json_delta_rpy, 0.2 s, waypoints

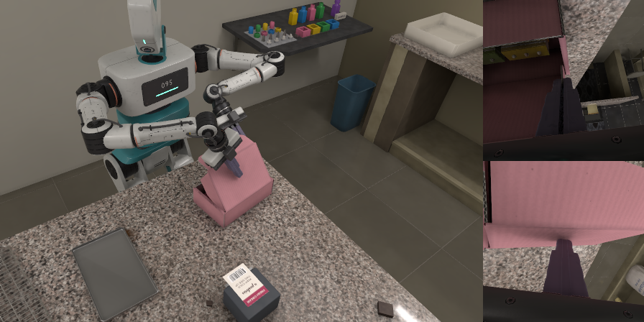R 551 -16 164, 13 42 -90, -6 91 42, 0. L 481 116 134, 82 0 -58, 0 100 0, 2. Base. Camera 1174 -690 1044, -50 55 -67, 70 71 6

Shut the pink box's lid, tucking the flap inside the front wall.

{"right": {"position": {"x": -0.1, "y": -0.6, "z": -0.5}, "rotation": {"roll": -0.1, "pitch": 0.1, "yaw": 0.0}}, "left": {"position": {"x": 1.3, "y": 0.2, "z": -0.1}, "rotation": {"roll": -0.3, "pitch": -0.4, "yaw": 0.0}, "grip": 0.16}, "base": {"forward": -0.1, "left": 0.0, "turn_left": 0.0}}
